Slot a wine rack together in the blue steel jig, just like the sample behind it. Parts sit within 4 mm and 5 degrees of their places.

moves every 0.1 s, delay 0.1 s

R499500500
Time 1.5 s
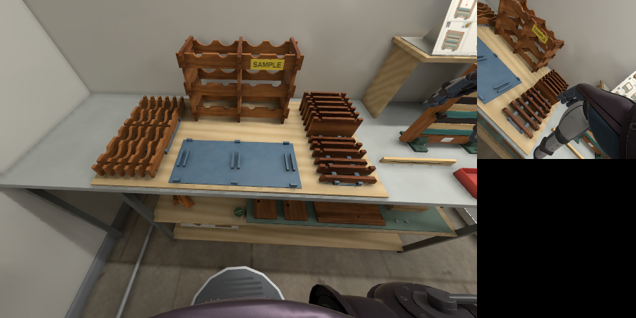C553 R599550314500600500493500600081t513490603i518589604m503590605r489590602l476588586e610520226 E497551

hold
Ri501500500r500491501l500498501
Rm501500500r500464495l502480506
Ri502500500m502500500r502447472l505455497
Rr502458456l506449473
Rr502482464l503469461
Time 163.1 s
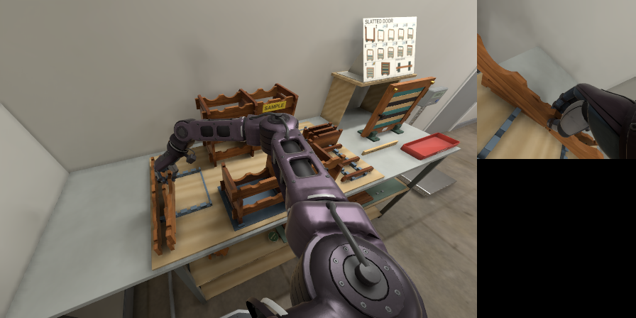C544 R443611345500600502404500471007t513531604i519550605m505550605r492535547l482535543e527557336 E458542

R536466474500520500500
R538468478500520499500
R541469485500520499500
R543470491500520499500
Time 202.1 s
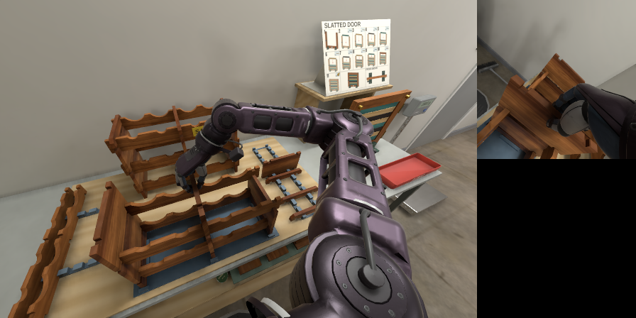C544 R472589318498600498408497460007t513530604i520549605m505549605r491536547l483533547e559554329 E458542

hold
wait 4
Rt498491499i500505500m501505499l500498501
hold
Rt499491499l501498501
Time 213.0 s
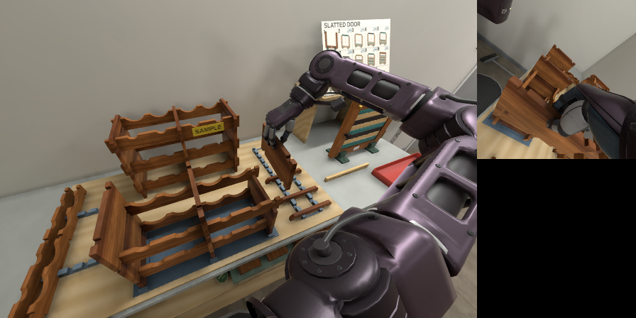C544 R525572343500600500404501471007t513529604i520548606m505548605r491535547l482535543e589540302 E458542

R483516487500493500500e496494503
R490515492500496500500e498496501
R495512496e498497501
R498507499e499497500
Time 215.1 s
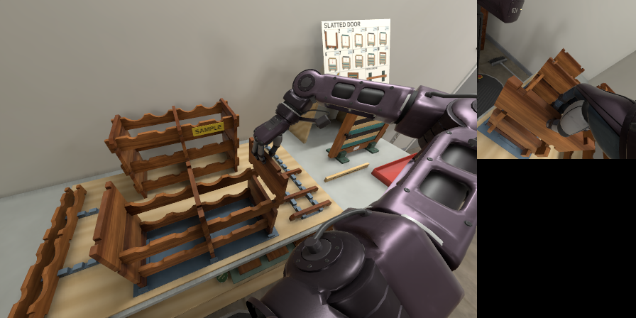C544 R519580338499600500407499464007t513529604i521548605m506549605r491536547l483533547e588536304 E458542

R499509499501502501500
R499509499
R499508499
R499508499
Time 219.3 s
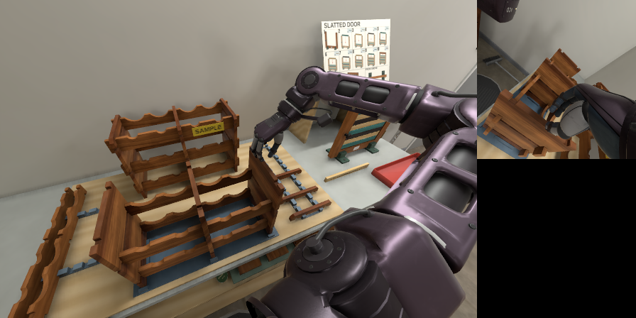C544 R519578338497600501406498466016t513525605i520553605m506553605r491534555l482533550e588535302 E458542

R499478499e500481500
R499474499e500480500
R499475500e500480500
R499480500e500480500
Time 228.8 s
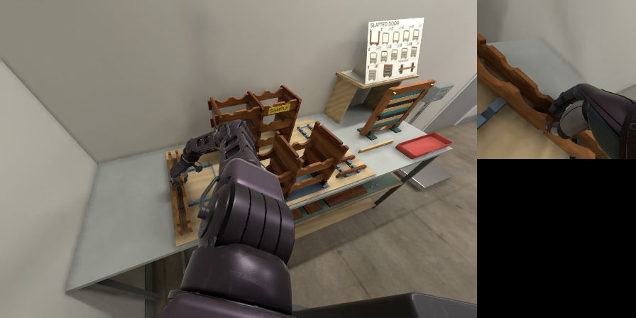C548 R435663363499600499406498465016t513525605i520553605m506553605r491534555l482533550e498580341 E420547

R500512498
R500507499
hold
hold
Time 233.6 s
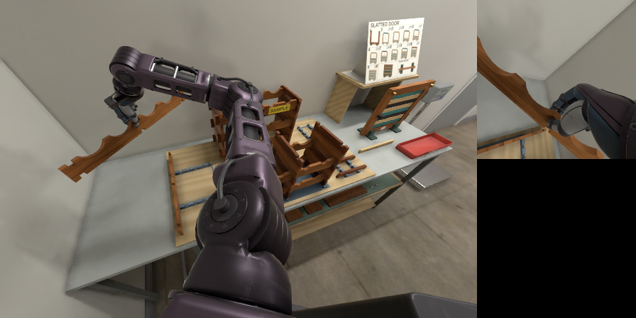C548 R418579360503600506409500541007t512530604i520549605m505549605r492535547l481535542e503555346 E420547

B500500478
B500500465
B500500454
B500500445
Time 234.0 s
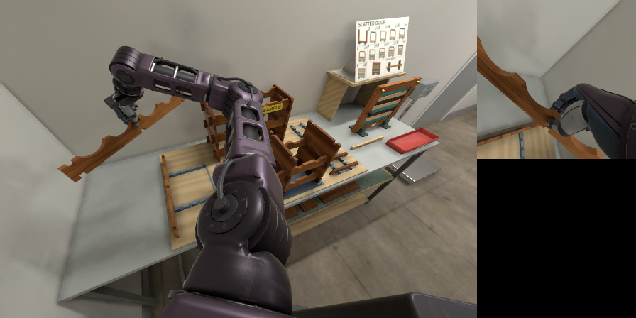C548 R418579360503600506409500541007t512530604i520549605m505549605r492535547l481535542e503555346 E420547

B500500436
B500500429
B500500424
B500500422
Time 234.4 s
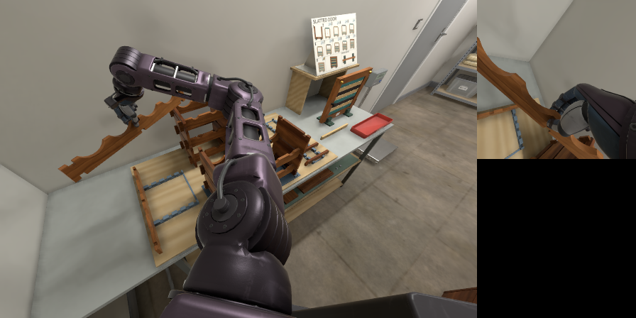C548 R418579360503600506409500541007t512530604i520549605m505549605r492535547l481535542e503554346 E420547

B500500419
Rt502521491m500488494r500501500 B500500420
B500500422
B500500427
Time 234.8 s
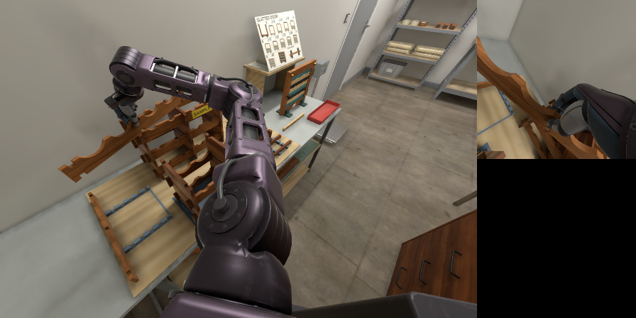C548 R418579360503600506409500541007t512530604i520549605m505549605r492536547l481535542e503554346 E420547

B500500432
B500500440
B500500450
B500500460
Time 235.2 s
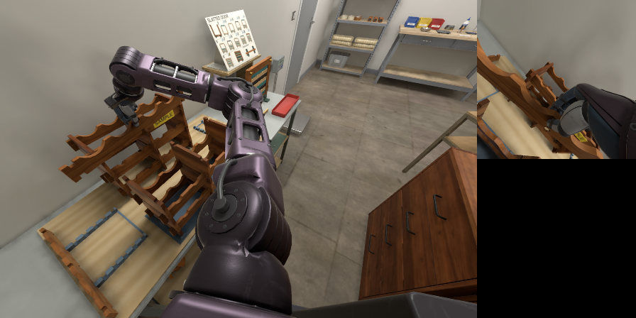C548 R418579360502600506409500541007t512530604i520549605m506549605r492536547l481535542e503555346 E420547

B500500471
B500500483
hold
hold
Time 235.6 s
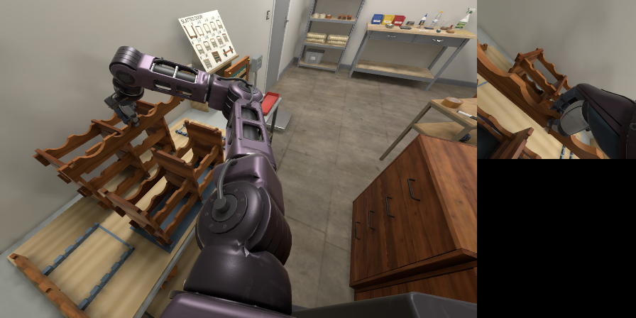C548 R418579360502600506409500541007t512530604i520549605m506549605r492536547l481535542e502555346 E420547

hold
hold
hold
Rl501499503
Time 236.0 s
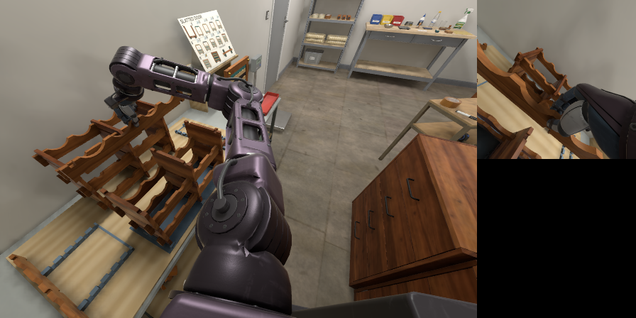C548 R418579360503600506409500541007t512530604i520549605m506549605r492536547l481535542e503555346 E420547

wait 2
Rl501499502
hold
Rl501498502
hold
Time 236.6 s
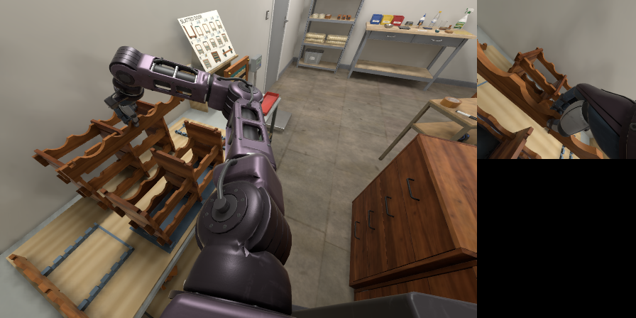C548 R418579360503600506409500541007t512530604i520549605m506549605r492536547l483533547e503555346 E420547

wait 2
R502510500
R504521501500501501500
R505529502500502501500
R505530502500502502500
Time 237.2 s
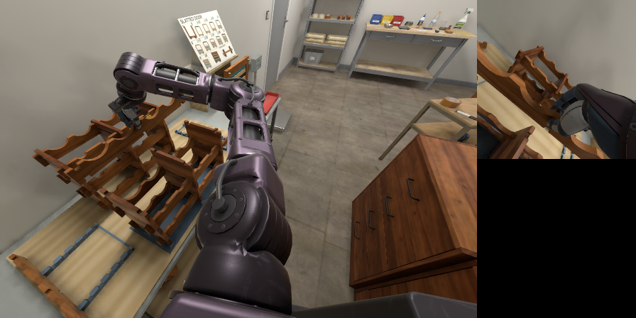C548 R419583361502600506409500541007t512530604i520549605m506549605r492536547l483532547e505554346 E420547

R504530501500502501500
R503528500
R501522499
R500516499
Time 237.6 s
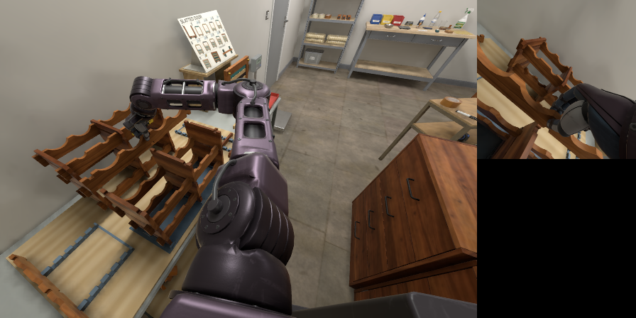C548 R420596361501600505410498544007t512530604i520549605m506549605r492536547l483532547e508554346 E420547

R500509498
R500504498
hold
R500500499
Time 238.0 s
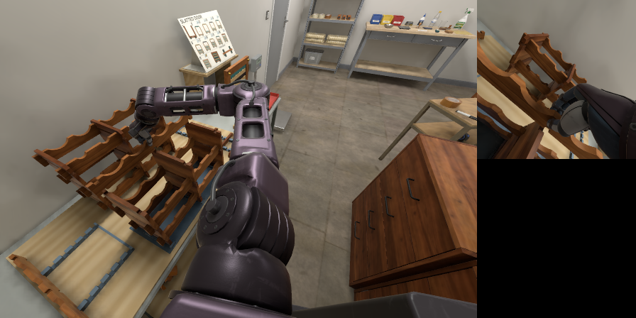C548 R420601361501600506410498544007t512530604i520549605m506549605r492536547l483532547e508554346 E420547

hold
hold
hold
hold
hold
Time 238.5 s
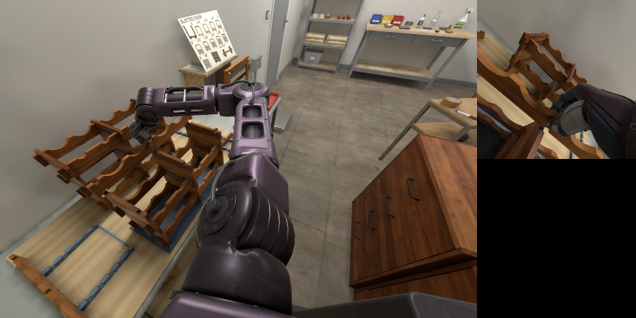C548 R420601362501600506410498544007t512530604i520549605m506549605r492536547l483532547e508554346 E420547

hold
R500502498501501501500
R500506498
R500509498
R500508499
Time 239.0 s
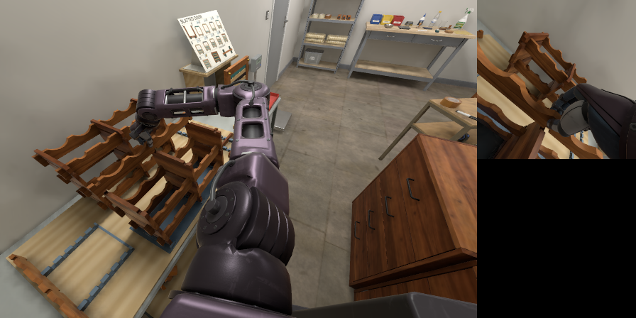C548 R420602361500600506410497544007t512530604i520549605m506549605r492536547l483532547e508554346 E420547

R500508499
R500507498
R500507498
R500506498
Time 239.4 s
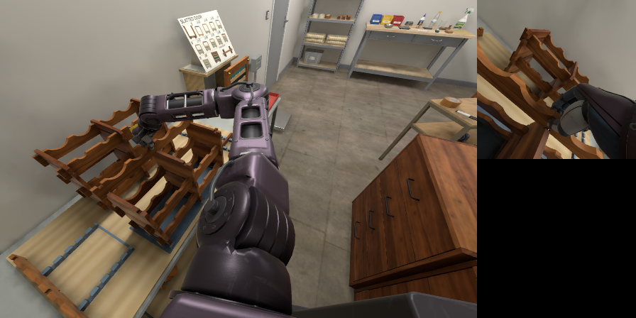C548 R420606361500600506410497544007t512530604i520549605m506549605r492536547l483532547e508555346 E420547

R500504499
hold
hold
hold
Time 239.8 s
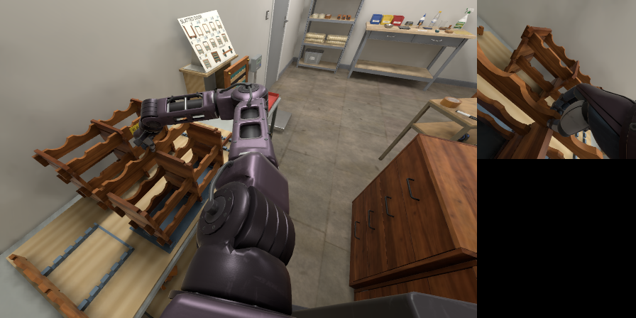C548 R420608361500600506410497544007t512530604i520549605m506549605r492536547l483532547e508555346 E420547

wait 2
Rt497490499i500505500m501505499l500498502
Rt498491499
Rt498491499i499505500
Rt499494500i500505500m500505501l501499502
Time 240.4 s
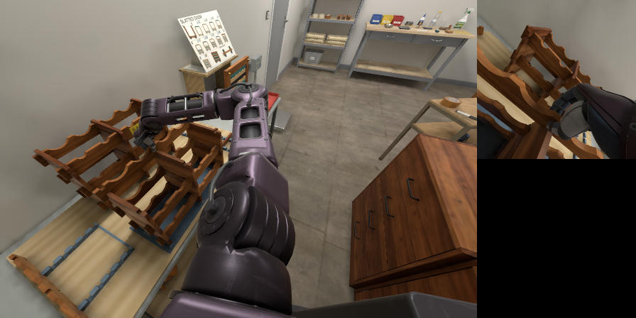C548 R420608361500600506410497544015t511525603i520552605m506552604r492536547l483530549e508555346 E420547

Rt499500501i499503500m498502501
Rt500503501i499501500
Rm498500500
hold
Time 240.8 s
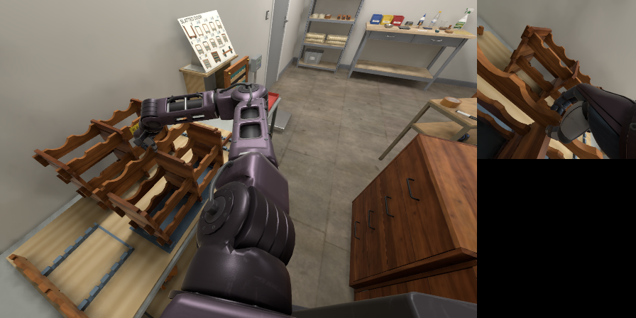C548 R420608361500600506410497544022t510521604i519556605m505556605r492536547l483529550e508555346 E420547

Rt500501500m499500500
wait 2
R500494499t503502500i502501500m502499500r500497508l499503500
R500487499t503509498i501497499m502496498r500498507l499503499
R500479499t502503500i501500500m501499500r500499506
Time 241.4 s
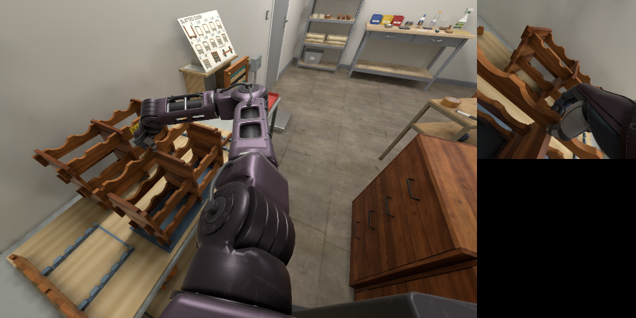C548 R420607361500600506410497544020t510524604i519556605m504556605r492535549l483530550e508555346 E420547

R500474498t502509497i500496499m500496498r500500501
R499473498t502515494i499492498m499493497r500500498l501500498
R500477498t502516494i499491498m500492497
R500485499t499493503i501503501m500503502r500500502l500501501
